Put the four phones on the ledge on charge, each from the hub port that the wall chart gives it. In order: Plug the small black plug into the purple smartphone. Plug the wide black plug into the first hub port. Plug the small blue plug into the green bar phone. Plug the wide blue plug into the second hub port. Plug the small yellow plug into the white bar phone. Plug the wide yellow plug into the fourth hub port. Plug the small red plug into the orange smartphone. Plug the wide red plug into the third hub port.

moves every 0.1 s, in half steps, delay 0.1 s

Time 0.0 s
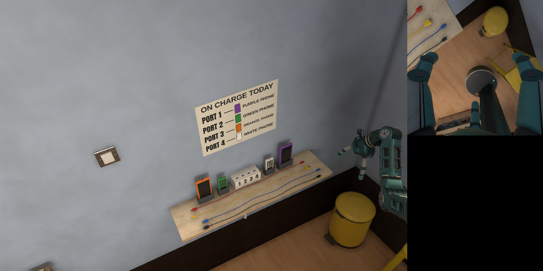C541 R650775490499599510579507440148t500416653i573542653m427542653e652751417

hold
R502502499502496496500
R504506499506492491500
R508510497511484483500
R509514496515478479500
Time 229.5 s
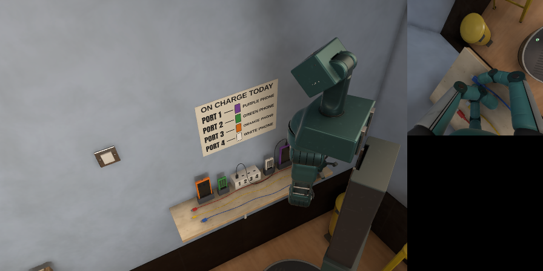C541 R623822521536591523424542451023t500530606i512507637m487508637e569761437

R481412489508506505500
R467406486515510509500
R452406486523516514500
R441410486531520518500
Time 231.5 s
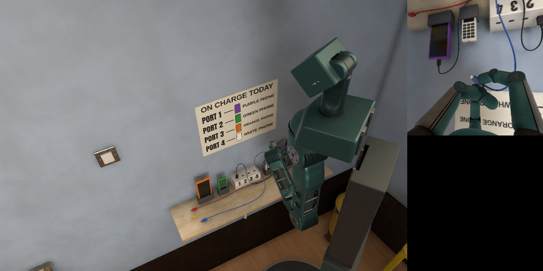C541 R549768510480554582412454510023t500530606i512507637m487508637e568763412

R393506479499508550500
R394510476496508548500
R393512474492508546500
R393516472489508545500
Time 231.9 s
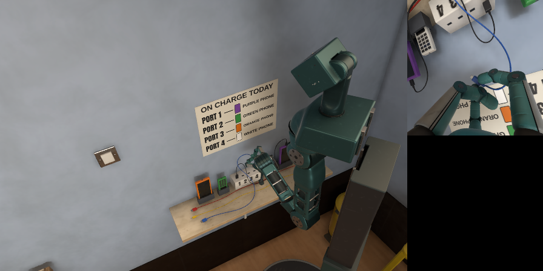C541 R527769505468545583434426514023t500530606i512507637m487508637e569763414

R395520471488512544500
R396524472486514540500
R401532476483514537500
R409540481486514533500
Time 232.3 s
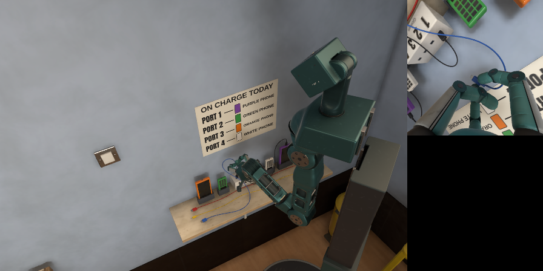C541 R505773499463541583461412526023t500530606i512507637m487508637e566763419

R425550491489512526500
R445556500490510518500
R468554509494506509500
R483548511498502504500
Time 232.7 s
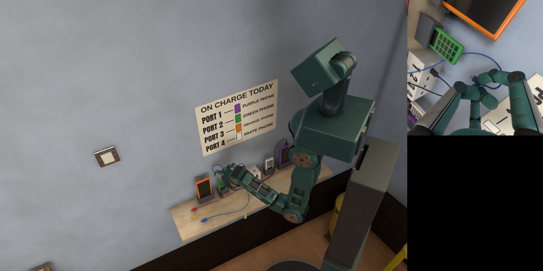C541 R489782496463541583481409536023t500530606i512507637m487508637e561763422

R493536512
R498524508
R501514504
hold
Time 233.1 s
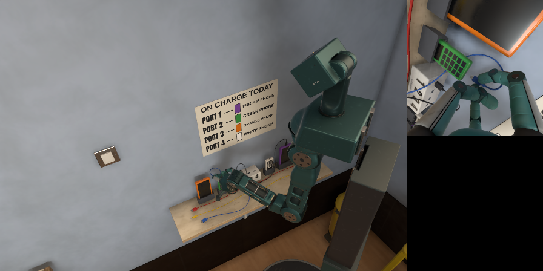C541 R487790498463541584483409537023t500530606i512507637m487508637e560763423

hold
hold
hold
hold
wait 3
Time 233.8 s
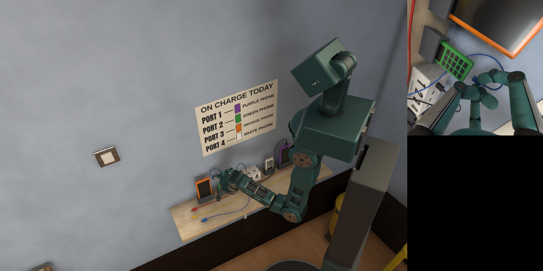C541 R487791499463541583483409537023t500530606i512507637m487508637e560763423

R499502498503500501500
R499504498504500502500
R499506498504498502500
R500504500
hold
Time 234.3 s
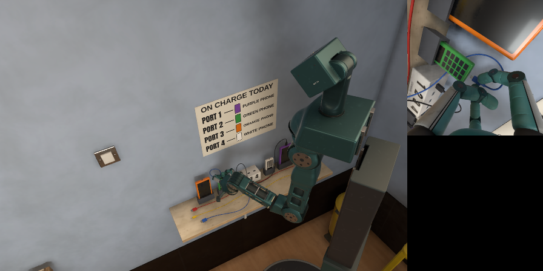C541 R486792498462539584484408535023t500530606i512507637m487508637e561763422

R500502500
hold
R500502500
hold
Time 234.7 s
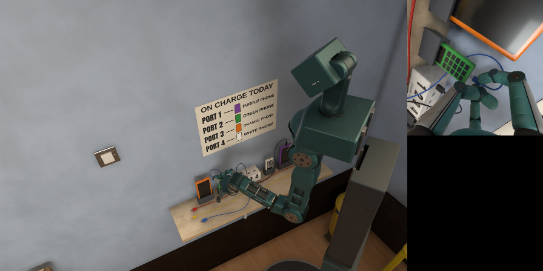C541 R487792498462539584484408535023t500530606i512507637m487508637e562763422

hold
hold
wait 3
R500502500
hold
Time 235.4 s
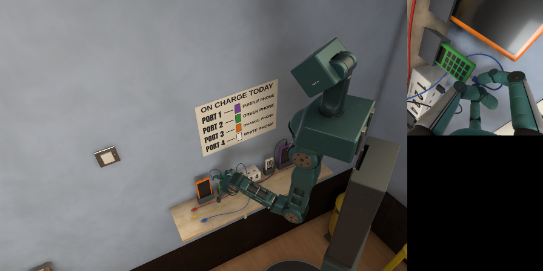C541 R487792498462539584484408535023t500530606i512507637m487508637e562763422

hold
R500502500
hold
R500502500
R500504500
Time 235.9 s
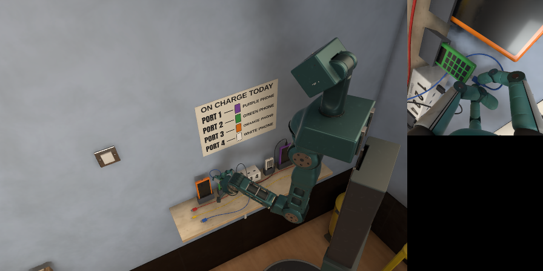C541 R487793498462539584484408535023t500530606i512507637m487508637e562763422

hold
hold
R500504500
hold
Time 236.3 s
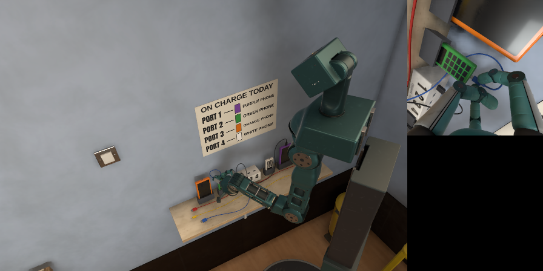C541 R487793498462538584484408535023t500530606i512507637m487508637e562763422

hold
Rt500499498
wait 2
Rt500476529i495497497m505497497
R502504499t500475531i488493491m512493491
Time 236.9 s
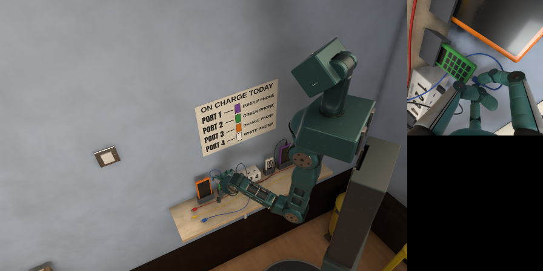C541 R487793498462538584484408535022t500529604i512507637m487508636e562763422

Rt500484519i481489484m519489484
Rt500501498i479488481m520488482
Rt500504496
hold
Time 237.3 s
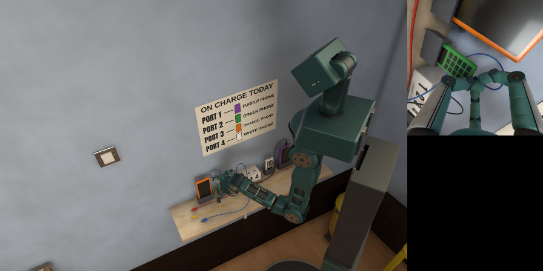C541 R487793498462539584484408535010t500510629i512507637m487507636e562763422

Ri478487479m521488480
Rt500501499i477487478m522487479
R500502500t500501499
R500504500
R498506501
R498508501
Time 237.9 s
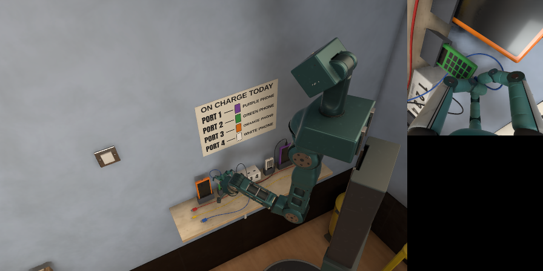C541 R487793498462538584484408535012t500514625i512507637m487507636e562763422

R500510500
R500512500
R500514500
R500514500
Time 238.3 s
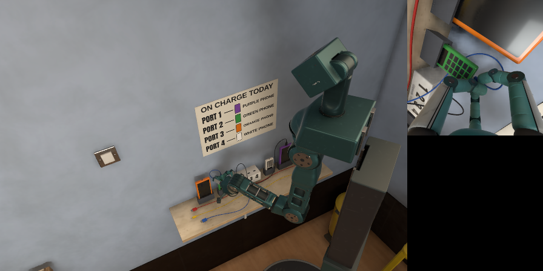C541 R486794498462538584484407534012t500514625i512507637m487507636e562763422

R500512500
R500512500
hold
R500512500
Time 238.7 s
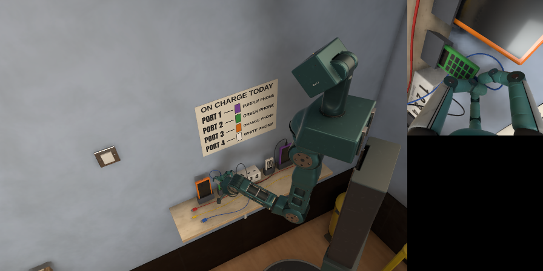C541 R486795498462538584484407534012t500514625i513507637m487507636e562763422

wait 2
R500508500t500497502i479488480m521488481
R500504500t500485507i488493489m512493490
Rt500473510i501500497m500500498
Rt500472509i505503500m495503500
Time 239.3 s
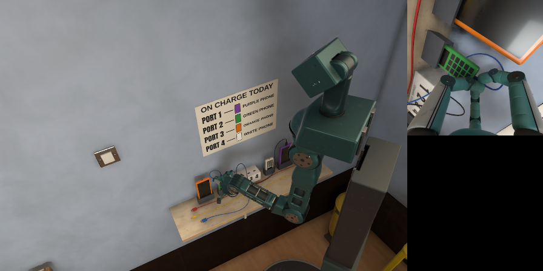C541 R487795498462538584484408535007t500506629i513507637m487507636e562763422

R500502500i506504500m494503500
Rt500489502m495503501
Rt500495500i502501500
Rt500498500
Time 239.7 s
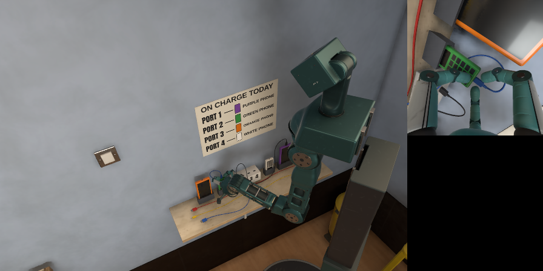C541 R487795498462539584483408535024t500480636i518511636m482510636e562763422

R501498497t500498500i501501500m499501500
R508490483t500498500i502501500m498501500
R517482463t500498500
R526472440
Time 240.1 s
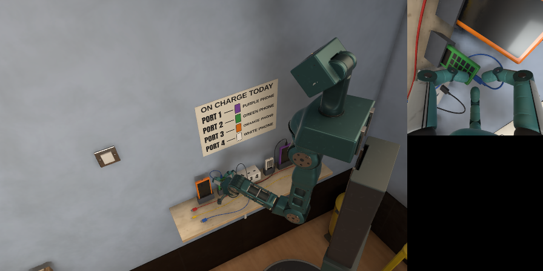C541 R488794496462539584484408535028t500478636i520511636m480511636e563763421

R535466425
R538462416
R537462414498502501500
R520470425487510509500
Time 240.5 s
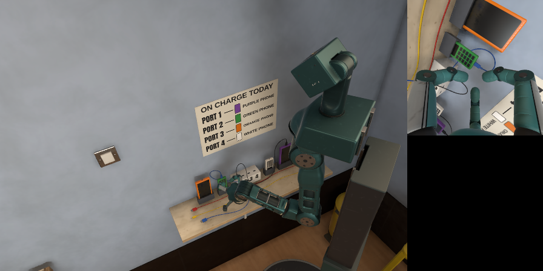C541 R495787480462539584484408535030t500477636i520512636m480512636e573762417

R500482441474520519500
R484496460468524523500
R475508473465524523500
R472512482462524522500
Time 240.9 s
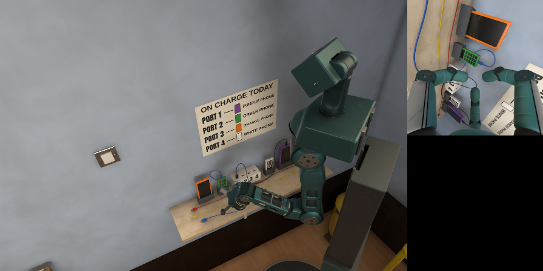C541 R496784469467548581498413550030t500477636i520512636m480512636e576762418

R470514486462524522500
R470516491462524522500
R471518492461522521500
R471518492460522519500
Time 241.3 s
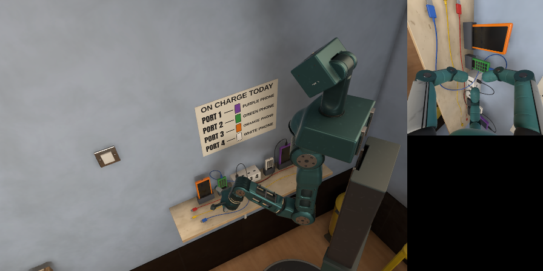C541 R489788465472566570524434571030t500477636i520512636m480512636e569763419

R470518494460524519500
R472520494462524518500
R472518497460522516500
R473518496459522515500
